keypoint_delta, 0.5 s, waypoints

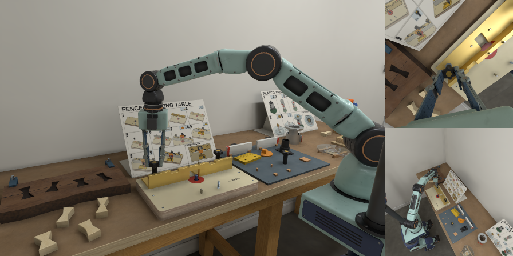R -128 368 849, 0 100 -1, 100 0 2, 33. Base. Camera 474, 1 28 96, 100 -2 0

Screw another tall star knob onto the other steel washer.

R499502501545501519457500481 B500500500
